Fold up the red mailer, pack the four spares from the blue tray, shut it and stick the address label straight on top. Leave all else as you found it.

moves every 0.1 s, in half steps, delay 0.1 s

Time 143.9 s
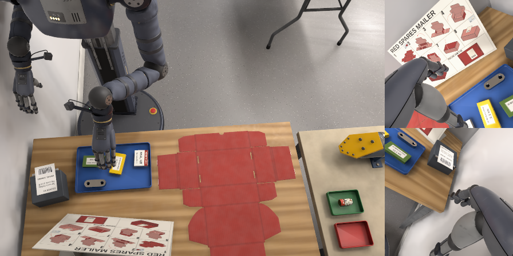C566 R357803413500600500498500400096t515488623i521606624m504606625r487607622l472604602e349746516 L433783350500600500502500600096t515512623i521394624m504394625r487393622l472396602e476773431

hold
R501500498
R505500491
R513502482500500497500e500520482
R522502468501500496500e496534468
R528500455501500496500e498548453
R535496443502500494500e501556440
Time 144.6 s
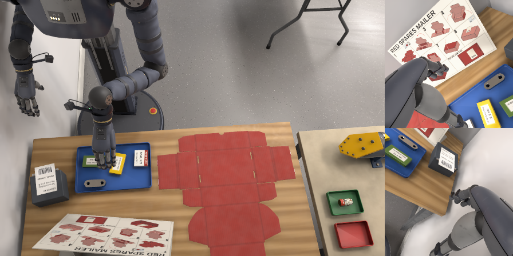C566 R359804409502600500498500400096t515488623i521606624m504606625r487607622l472604602e349750512 L433783350500600500502500600096t515512623i521394624m504394625r487393622l472396602e476773431

R540490437502500494500e500560429
R543484431501498496500e499560418
R544480427e498558409
R541474427e499552402
R538468430e498544401
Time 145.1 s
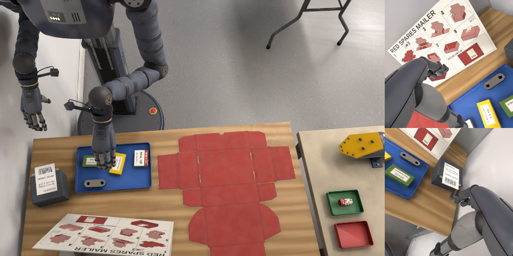C566 R370801392505600502498502400096t515488623i521606624m504606625r487607622l472604602e349766492 L433783350500600500502500600096t515512623i521394624m504394625r487393622l472396602e476773431

R534464435499500502500e498536401
R529462441499500504500e498526407
R521464450498500506500e499518418
R518468460498500506500e499510431
R512474471499502504500e498506446
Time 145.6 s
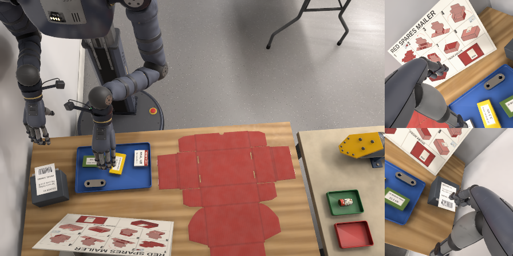C566 R379791374502600501498501400096t515488623i521606624m504606625r487607622l472604602e349775466 L433783350500600500502500600096t515512623i521394624m504394625r487393622l472396602e476773431

R507482482e499504465
R504492493
hold
R500500500
hold
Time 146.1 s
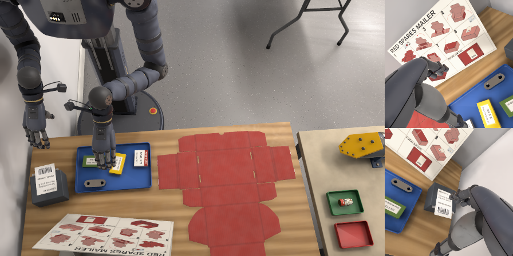C566 R381787370500600500497501400096t515488623i521606624m504606625r487607622l472604602e349776458 L433783350500600500502500600096t515512623i521394624m504394625r487393622l472396602e476773431

hold
B500500501
B500500505
B500500512
B500500519
B500500525
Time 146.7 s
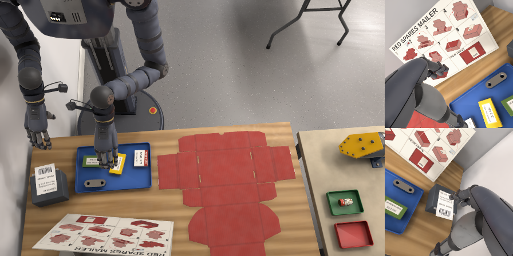C566 R383787369501600500500500400096t515488623i521606624m504606625r487607622l472604602e349776457 L436783351500600500500500600096t515512623i521394624m504394625r487393622l472396602e477773432

R503500500 B500500531
L502500501 B500500537
B500500542
B500500547
B500500553
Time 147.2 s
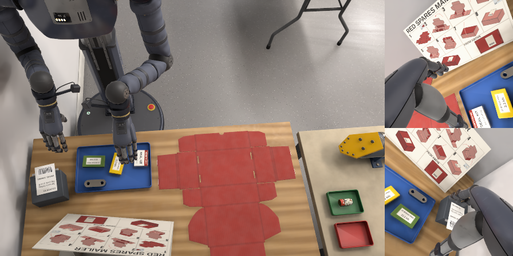C566 R397787367500600501513501401096t515488623i521606624m504606625r487607622l472604602e351776449 L452783355500600500486500599096t515512623i521394624m504394625r487393622l472396602e481773441

L503500500 B500500558
B500500562
R502498501499498502500 B500500566
B500500570
R500500500500500500500 B500500574
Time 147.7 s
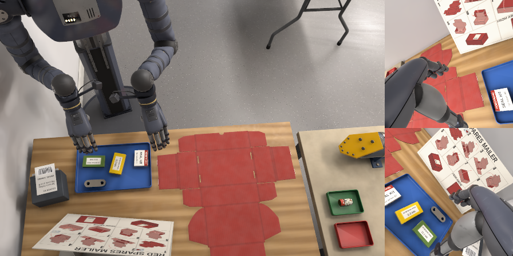C566 R421787367500600500537500407096t515488623i521606624m504606625r487607622l472604602e357776437 L477783368500600500464500593096t515512623i521394624m504394625r487393622l472396602e485773458

B500500577
B500500579
B500500581
B500500583
B500500584
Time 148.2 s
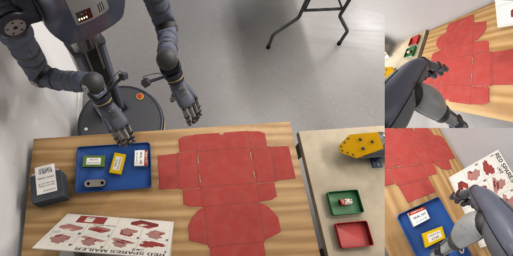C566 R451787375500600500562500422096t515488623i521606624m504606625r487607622l472604602e369776423 L504783393500600500438500578096t515512623i521394624m504394625r487393622l472396602e485773480

B500500584
L499500502 B500500585
B500500585
B500500584
B500500582
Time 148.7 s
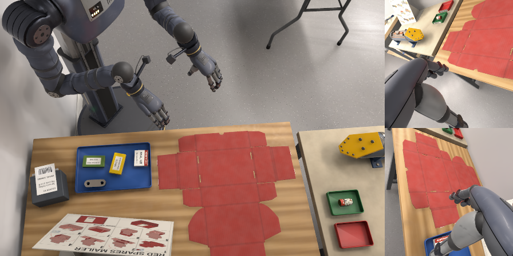C566 R478787393500600500584500446096t515488623i521606624m504606625r487607622l472604602e385776412 L523783427500600500416500555096t515512623i521394624m504394625r487393622l472396602e478773504

B500500580
B500500578
B500500575
B500500572
B500500568
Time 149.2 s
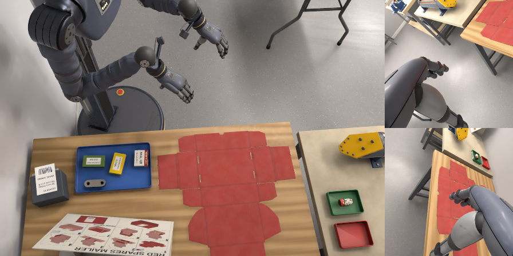C566 R497787416500600500596500473096t515488623i521606624m504606625r487607622l472604602e403776408 L530783463500600500404500527096t515512623i521394624m504394625r487393622l472396602e464773523

B500500564
B500500560
B500500555
B500500550
B500500545
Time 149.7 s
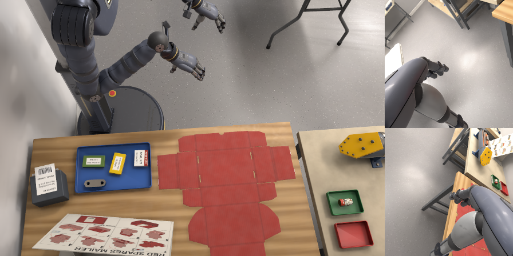C566 R507787438500600500600500495096t515488623i521606624m504606625r487607622l472604602e418776408 L528783491500600500400500505096t515512623i521394624m504394625r487393622l472396602e449773535

B500500539
L501498498 B500500533
B500500527
L500500497 B500500521
R500500497 B500500515
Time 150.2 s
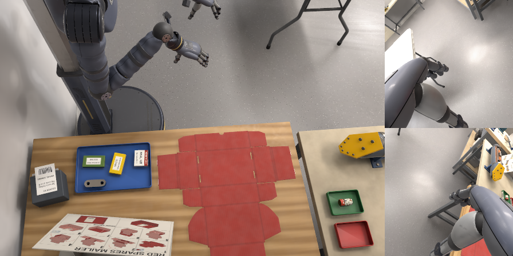C566 R510787451500600500600500509096t515488623i521606624m504606625r487607622l472604602e426776410 L524783506500600500400500491096t515512623i521394624m504394625r487393622l472396602e440773539

L500500497 B500500508
hold
hold
hold
B503500500
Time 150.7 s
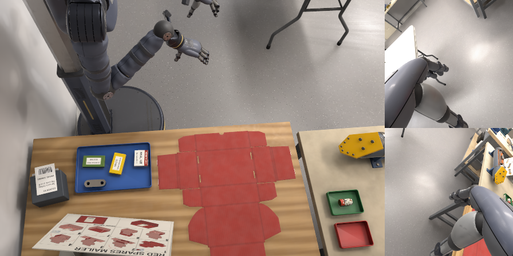C566 R511787453500600500599500511096t515488623i521606624m504606625r487607622l472604602e428776410 L523783508500600500401500489096t515512623i521394624m504394625r487393622l472396602e438773540

B510500500
B519500500
B528500500
B536500500
B543500500
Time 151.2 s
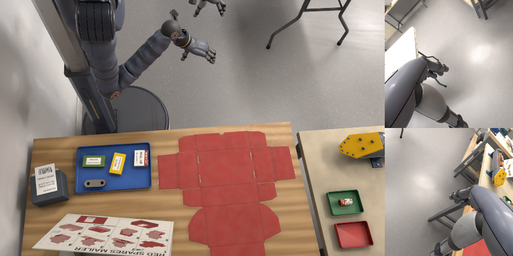C566 R519787454500600500599500511096t515488623i521606624m504606625r487607622l472604602e435776411 L532783509501600500401501489096t515512623i521394624m504394625r487393622l472396602e445773541

B549500501
B555500501
B560500500
B564500500
B567500500
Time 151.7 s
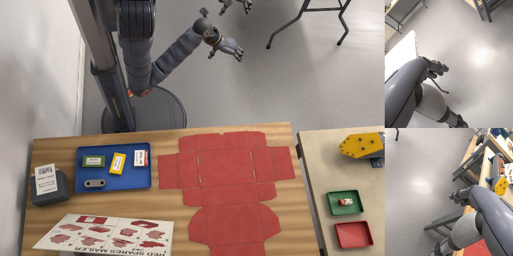C566 R549787457500600500599500511096t515488623i521606624m504606625r487607622l472604602e463776414 L562783512500600500401500489096t515512623i521394624m504394625r487393622l472396602e473773544

B569500501
B570500501
B569500500
B568500500
B566500500
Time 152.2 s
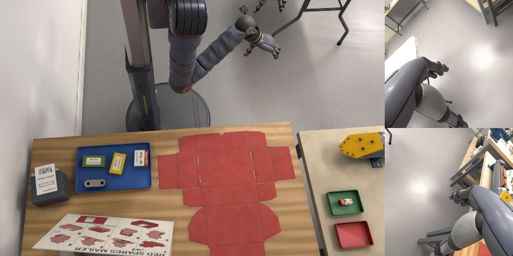C566 R587787462500600500599500511096t515488623i521606624m504606625r487607622l472604602e500776418 L600783517500600500401500489096t515512623i521394624m504394625r487393622l472396602e510773548

B563500500
B558500500
B552500501
B546500501
B540500500
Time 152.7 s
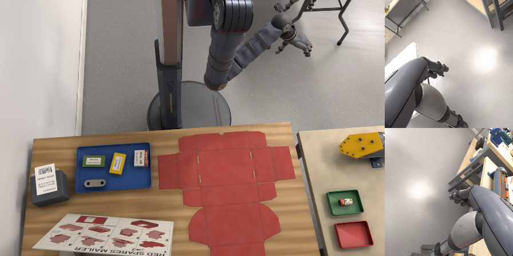C566 R619787465499600500599501511096t515488623i521606624m504606625r487607622l472604602e533776422 L632783520500600500401500489096t515512623i521394624m504394625r487393622l472396602e543773552

B532500500
B524500500
B516500500
hold
B501500497
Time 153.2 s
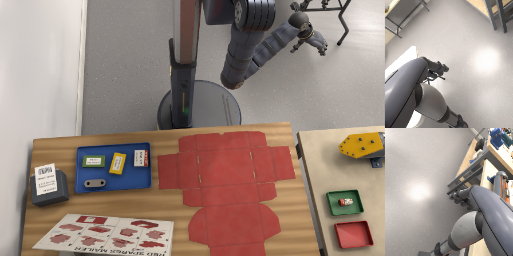C566 R633787467499600500599501511096t515488623i521606624m504606625r487607622l472604602e550776424 L646783522500600500401500489096t515512623i521394624m504394625r487393622l472396602e559773553

B499500492
B500500484
B500500477
L504502498 B500500471
B500500465
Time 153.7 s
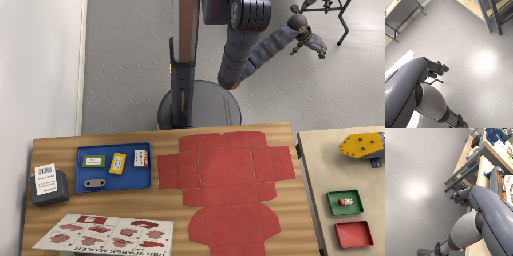C566 R632787462500600500600500506096t515488623i521606624m504606625r487607622l472604602e547776423 L647783516500600500400500494096t515512623i521394624m504394625r487393622l472396602e562773552

B500500458
R497498497 B500500452
B500500447
L501500498 B500500442
B500500437
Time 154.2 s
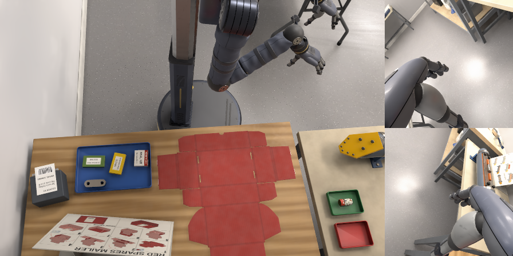C566 R626787444500600500599500488096t515488623i521606624m504606625r487607622l472604602e537776421 L651783495500600500401500512096t515512623i521394624m504394625r487393622l472396602e573773546

B500500433
R498500499 L498498499 B500500429
B500500425
L498500499 B500500422
B500500420
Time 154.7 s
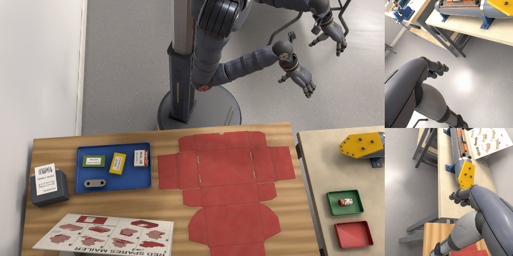C566 R613787420500600500593500462096t515488623i521606624m504606625r487607622l472604602e521776421 L650783462500600500407500538096t515512623i521394624m504394625r487393622l472396602e589773533

B500500418
B500500417
B500500416
B500500416
B500500416
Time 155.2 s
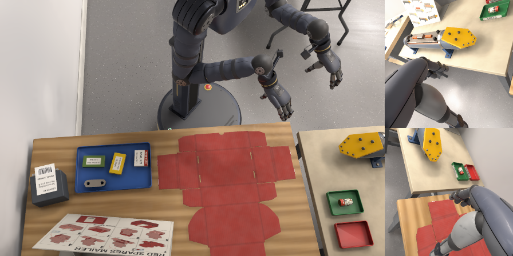C566 R589787397500600500576500435096t515488623i521606624m504606625r487607622l472604602e503776427 L638783426500600500424500565096t515512623i521394624m504394625r487393622l472396602e601773512

B500500417
B500500419
B500500421
B500500424
B500500427
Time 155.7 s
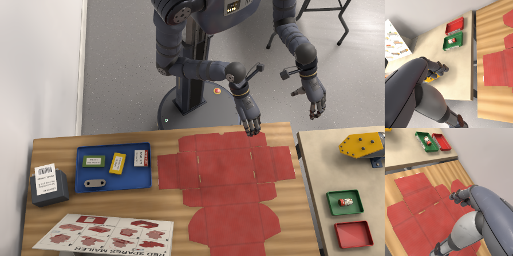C566 R561787383500600500553500415096t515488623i521606624m504606625r487607622l472604602e488776438 L616783396500600500447500585096t515512623i521394624m504394625r487393622l472396602e607773489

B500500431
B500500435
B500500440
B500500445
B500500451
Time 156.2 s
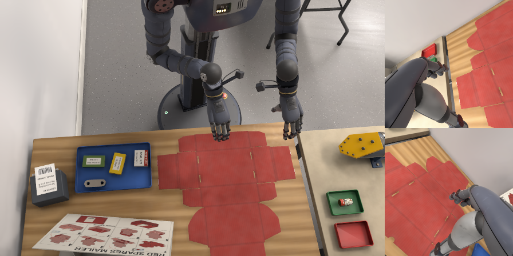C566 R535787379500600500530500405096t515488623i521606624m504606625r487607622l472604602e478776451 L592783377500600500470500595096t515512623i521394624m504394625r487393622l472396602e607773469

R502500501 L502500501 B500500457
B500500463
B500500469
B500500475
B500500482
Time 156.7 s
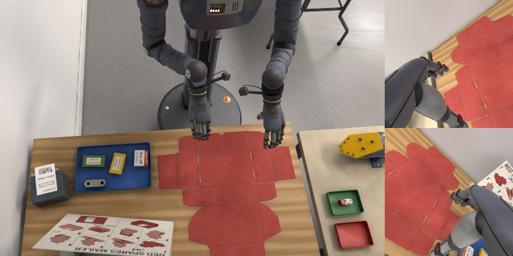C566 R520787380500600500516500401096t515488623i521606624m504606625r487607622l472604602e474776460 L576783370500600500484500599096t515512623i521394624m504394625r487393622l472396602e604773457

R503500500 L503500500 B500500489
hold
hold
hold
Lm500501500 B500500500
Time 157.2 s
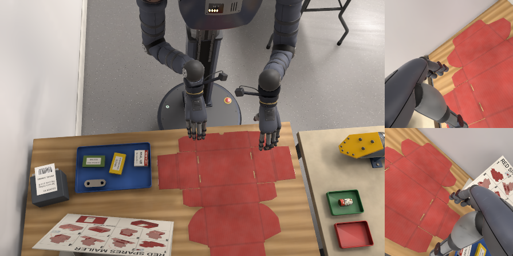C566 R518787380500600500513500401096t515488623i521606624m504606625r487607622l472604602e473776462 L573783368500600500487500599096t515512623i521394624m504394625r487393622l472396602e603773455

Li498500500m500515500r500508501l500501501
Li496500500m500547485r500538496l502520507
Li495500500m501556465r502563471l505552499
Li496500500m502544453r502555450l507563472
Lm502519463r502529451l505544452
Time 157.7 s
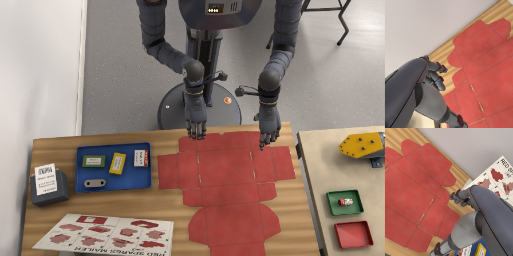C566 R518787380500600500513500401096t515488623i521606624m504606625r487607622l472604602e473776462 L573783368500600500487500599077t515512623i517395624m505446603r488445608l475432608e603773455

Lr501506471l502515459
Ll500500480
Lm500500498r501499497
Rm500499500 Lm500500499r500500498l501500498
Ri498500500m500485500r500492501l500499501
Ri496500500m500453485r500462496l502480507
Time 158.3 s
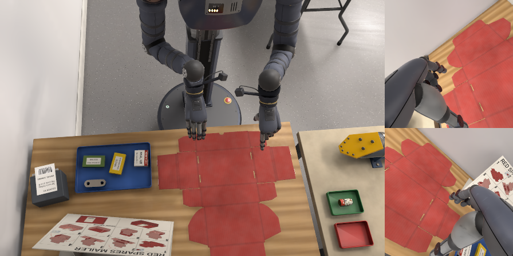C566 R518787380500600500513500401096t515488623i521606624m504606625r487607622l472604602e473776462 L573783368500600500487500599072t515512623i515395624m506456574r490460567l478461560e603773455

Ri495500500m501444465r502437471l505448499
Ri496500500m502456453r502445450l507437472
Rm502481463r502471450l505456452
Rr501494471l502485459
Rl500500480
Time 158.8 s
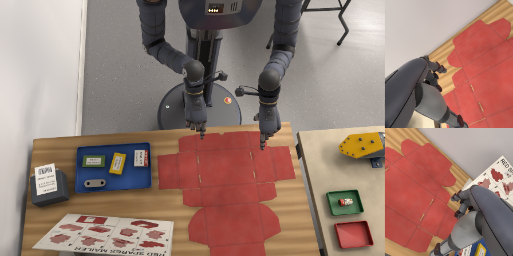C566 R518787380500600500513500401072t515488623i516605624m506545581r489540577l479539580e473776462 L573783368500600500487500599072t515512623i515395624m506456574r490460566l479461560e603773455

Rr501501497
Rm500500499l501500498
R507502498500494500500
R518504491500486500500
R527506486499476502500e484500466
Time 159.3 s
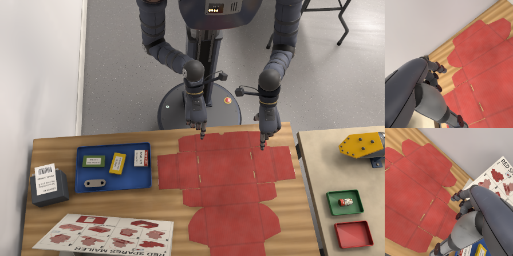C566 R518787380500600500515500401072t515488623i515605624m506544574r490541566l479539560e473776461 L573783368500600500487500599072t515512623i515395624m506456574r490460566l479461560e603773455

R534508482499466502500e475498452
R539514478500458503500e473496443
R544516477500452503500e469490434
R540518474500448503500e464486425
R533518470502446504500e459478418
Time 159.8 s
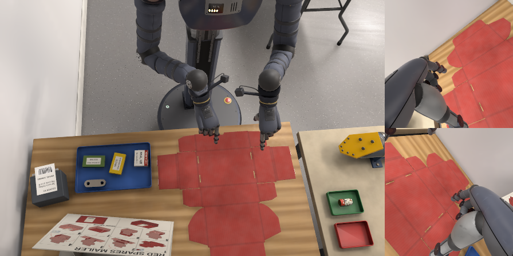C566 R528790375497600500547501412072t515488623i515605624m506544574r491541566l479539560e467775448 L573783368500600500487500599072t515512623i515395624m506456574r490460566l479461560e603773455

R524518468502446504500e456470413
R511516462502448504500e455462411
R496514455505450504500e452454412
R483506449506456500500e450446413
R471498441505464497500e450438420
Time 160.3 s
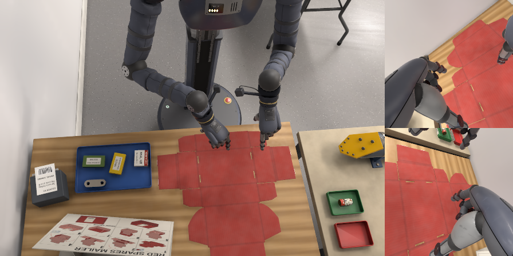C566 R533795365492600500583506445072t515488623i515605624m506544574r491541566l479539560e456767424 L573783368500600500487500599072t515512623i515395624m506456574r490460566l479461560e603773455

R459488434504472495500e450434429
R450476429502480494500e454430437
R444466426502486491500e456430447
R443460428501492490500e458432457
R445456429499498489500e463438466
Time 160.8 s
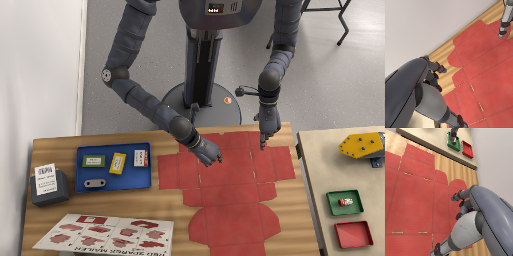C566 R522791347496600501594504467072t515488623i515605624m506544574r491541566l479539560e443749406 L573783368500600500487500599072t515512623i515395624m506456574r490460566l479461560e603773455

R446452433496500489500e467442474
R451452443495502490500e472450481
R458458454495504490500e476460488
R467468464496504492500e484470491
R480478478e490480494
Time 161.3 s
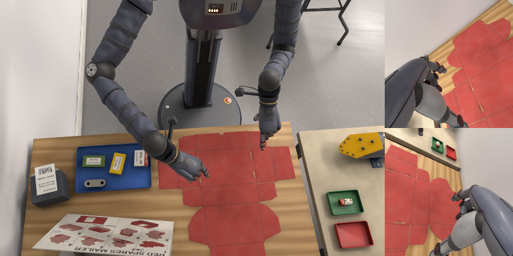C566 R508778330506600498594494467072t515488623i515605624m506544574r491541566l479539560e434734399 L573783368500600500487500599072t515512623i515395624m506456574r490460566l479461560e603773455

R491488489498502499500e494490498
R498496496
hold
hold
hold
R501502498t500507502i500488502 L511498481499516502500t500493502i500512502e537490484
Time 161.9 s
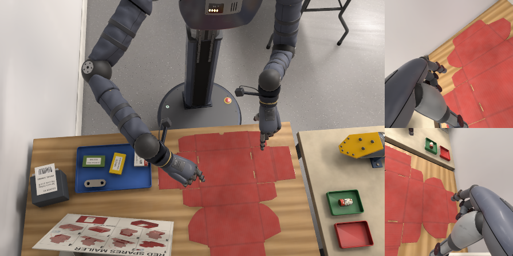C566 R505775326508600497593492465072t515488623i515605624m506544574r491541566l479539560e433731398 L573783368500600500487500599072t515512623i515395624m506456574r490460566l479461560e603773455

R502506494t500512501i500483499 L525498461499532502500t500488501i500517499
R503506490t500511501i500485497 L534496450497538500500t500489501i500515497
R503506490t500510499i500488489 L531496451496540502500t500490499i500512489
R499506492t500509495i501489484 L530496452497540503500t500491495i501511484
R498506493t500511489i500495492 L529496454497538503500t500489489i500505492
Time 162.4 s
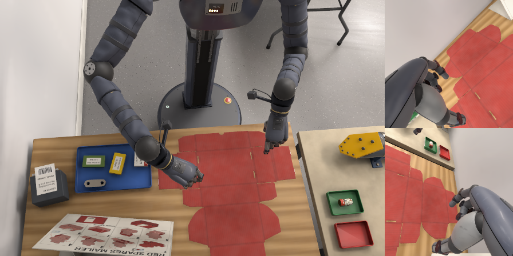C566 R506777325508600497593492465050t515500624i515586621m506544574r491541566l479539560e435732397 L579783359500600498514502599050t515500624i515414621m506456574r490460566l479461560e615769448

R500504494t500512483i500497492 L528496455496538502500t500488483i500503492
R501504493t501510492i500498498 L529496454496538502500t501490492i500502498
R502506491t500507503i501490494m500500498r499500498l500501498 L533496452497538503500t500493503i501510494m500500498r500499498l500499498
R502506491t500499500i500499499m500499500r499500500l500501500 L530496452497538503500t500501500i500501499m500501500r500499500l500499500
R499506492t499502496i500498499 L529496454496540502500t499498496i500502499m500501500
